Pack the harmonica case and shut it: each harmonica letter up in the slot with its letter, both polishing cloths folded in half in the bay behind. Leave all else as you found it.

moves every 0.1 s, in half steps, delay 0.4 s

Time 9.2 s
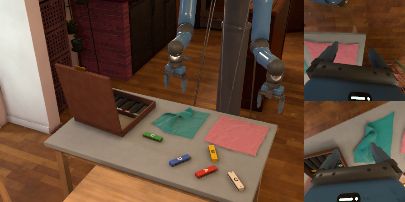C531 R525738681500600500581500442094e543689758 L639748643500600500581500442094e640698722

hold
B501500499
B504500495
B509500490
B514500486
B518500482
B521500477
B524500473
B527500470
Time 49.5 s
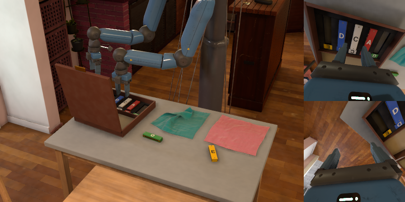C531 R413737730493600497541500409094e488694767 L457751688500600500589500454044e535696685

L579506426499490499500
L577506425499488499500
L577506425499488499500
L577504425500490500500
L579504426500490500500
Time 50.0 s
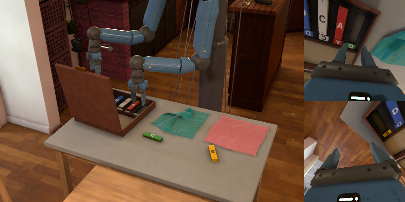C531 R413737730493600497541500409094e488694767 L479752667500600501593501464044e556699682

L579506426499490499500
L577506425497490497500
L577506425499488499500
L579506423499488499500
L579506423499490499500
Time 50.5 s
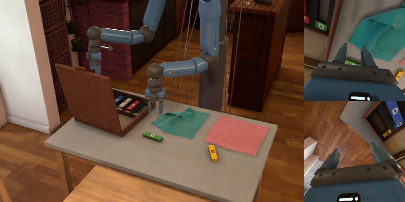C531 R413737730493600497541500409094e488694767 L501754646499600501596501474044e568699687

L577506422497490500500
L577506425499490499500
L577504425499490499500
L579504423499488499500
L579506423499488499500
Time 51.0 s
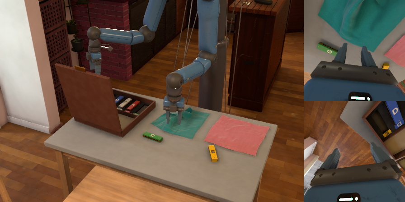C531 R413737730493600497541500409094e488694767 L523755625499600501599501484044e567699692

L580506422499490499500
L577504422499490499500
L573504426500490497500
L567504435500492497500
L553502446499492499500
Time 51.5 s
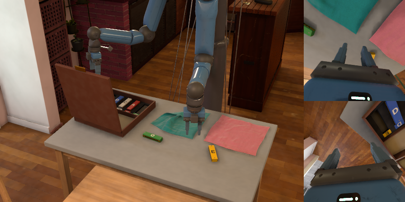C531 R413737730493600497541500409094e488694767 L544757604499600500600501494044e561699684

L538500462
L520500480499498499500
L506500494
hold
hold
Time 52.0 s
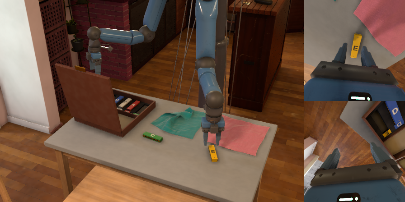C531 R414737729493600497541500409094e488694767 L562758587500600500600500503044e561698668

hold
hold
L500510497
L497524494
L497534494
L497538494
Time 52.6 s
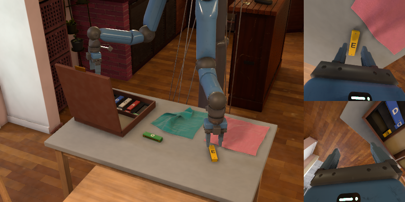C531 R413737730493600497541500409094e488694767 L564758585500600500600500503044e561698665

L499532496
L499524499500500500460
L500512500500500500460
L500502500500502500460
hold
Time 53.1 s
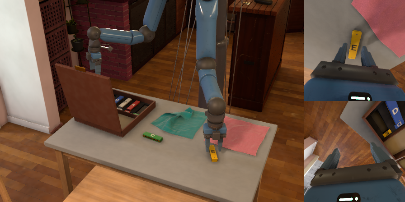C531 R413737730493600497541500409094e488694767 L563765584500600500600500503044e561697664

L500500500500500500472
hold
hold
hold
hold
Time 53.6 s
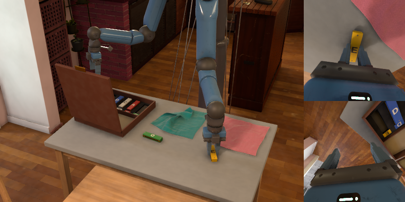C531 R413737730493600497541500409094e488694767 L563768584500600500600500502025e561697663

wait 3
L501482501
L497466506
L478462526501506490500
L458468548503512480500
L442490567506518477500
L434510575506524480500
L433510574504530490500
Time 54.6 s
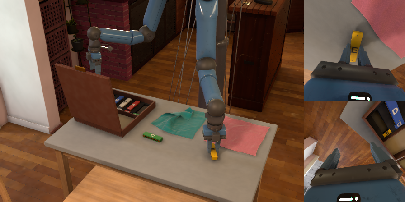C531 R413737729493600497541500409094e488694767 L563765584500600500600500502025e561697664

L434498570503534500500
L441488563504534507500
L444482557504534513500
L441480557503534517500
L438478560504534518500
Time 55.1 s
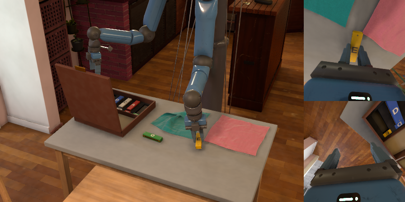C531 R413737730493600497541500409094e488694767 L547762602518598501597483482025e559699678

L431478567506530517500
L423480573504524516500
L418484574501518513500
L417486573503512511500
L416490571501506510500
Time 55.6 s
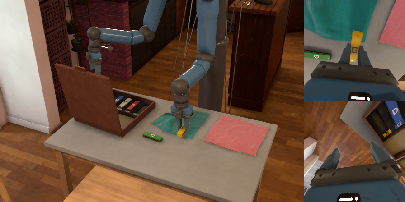C531 R414737730493600497541500409094e488694767 L530757619507600499587494451025e564699690

L417494573501502507500
L416494574503498506500
L414496573503496506500
L414496570503494506500
L414496573503494506500
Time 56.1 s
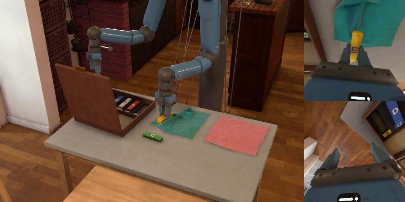C531 R414737730493600497541500409094e488694767 L508753640497600500578503438025e570698691

L414496573501494504500
L413496571501496504500
L413494571503496506500
L414494573503494506500
L414496573501494504500
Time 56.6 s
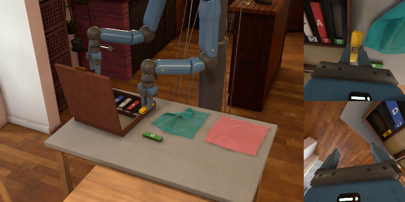C531 R413737730493600497541500409094e488694767 L485752660493600501580506441025e565699684

L413496571501494504500
L413494571
L416494571501496504500
L416496571503494506500
L418500568
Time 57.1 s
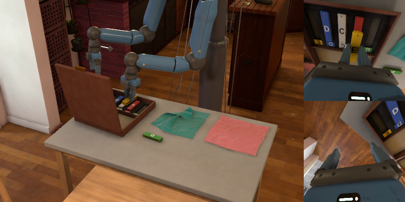C531 R413737730493600497541500409094e488694767 L462752680490599501582509444025e548699682

L435518554503496503500
L456538536
L477544517
L493536504
L500520497
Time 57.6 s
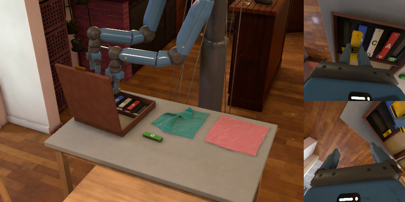C531 R413737730493600497541500409094e488694767 L439751701487599502584512448025e526692688

hold
hold
hold
hold
L500506500499498501500
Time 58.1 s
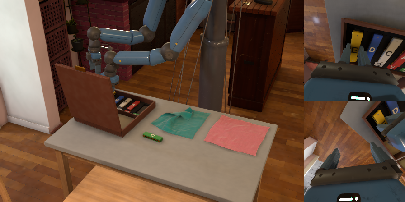C531 R413737730493600497541500409094e488694767 L433761706486599503585513449025e519689690

L501510501
L503510500
L503508500
L507506501
L509502503500500497500
L504504501498500484500
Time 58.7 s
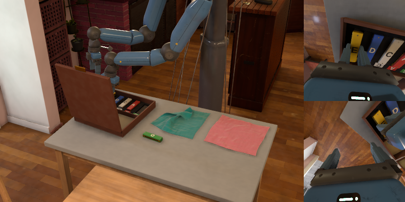C531 R413737730493600497541500409094e488694767 L433762706485599502585514450025e519689690

L499510501497498472500
L499512501497498477500
L500510500
L500504500
hold
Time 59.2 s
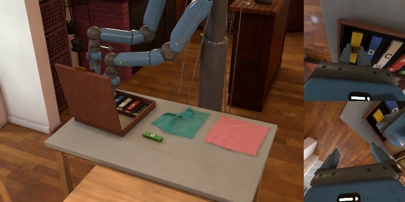C531 R414737730493600497541500409094e488694767 L434764706490599501586509450025e517688691

hold
L500500500
hold
hold
L500500500500500500510
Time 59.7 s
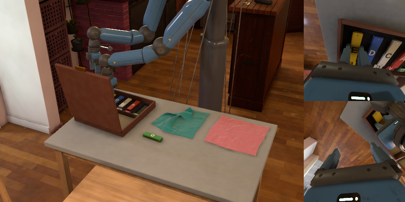C531 R413737730493600497541500409094e488694767 L434766706500600500587500450025e509683692

L500500500500500500507
hold
L500500500499502501500
hold
L500496500500500500500
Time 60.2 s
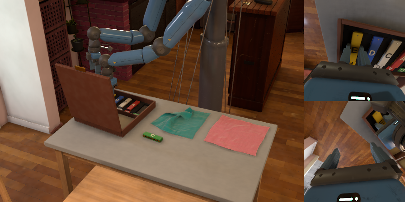C531 R413737730493600497541500409094e488694767 L434766706500600500587500450025e509683692

L500484500
L500470500
L503448500
L503432500500498500500
L500442500
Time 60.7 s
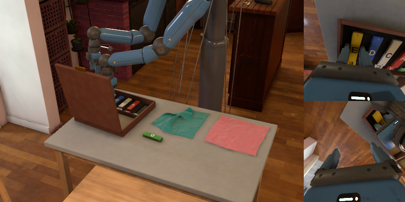C531 R413737730493600497541500409094e488694767 L434766706500600500586500449032e509683692

L500462500
L500482500
L500496500
hold
hold
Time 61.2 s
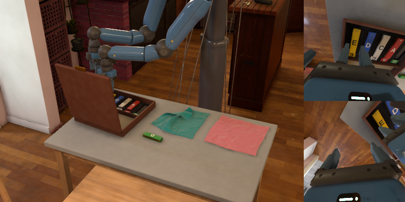C531 R414737730493600497541500409094e488694767 L434752706500600500587500450032e512685692

L500498500
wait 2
B499500505
B497501514
B495502524
B494503533
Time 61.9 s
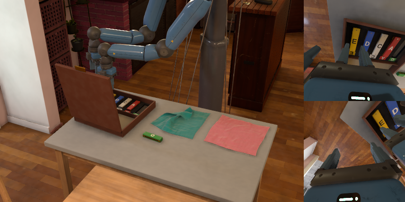C531 R413737730493600497541500409094e488694767 L434750706500600500587500450032e512685692

B492504542
B491504550
B489504557
B488504564
B487505569
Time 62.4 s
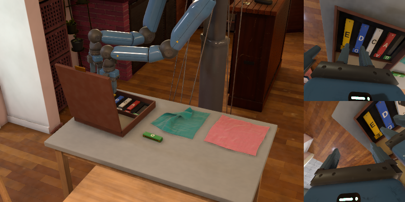C531 R417737718493600496549500413094e488694762 L440750696500600500591500458032e518685689

B487505573
B486505576
B486506577
B485506577
B485505577
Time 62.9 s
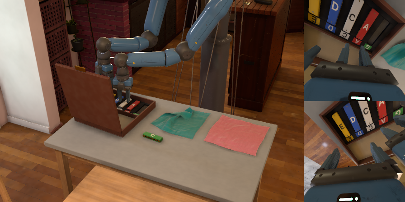C531 R434737685494600495569500427094e492694746 L461750669500600500598500481032e537685682

B486505575
B487505572
B488505568
B489504562
B490504556
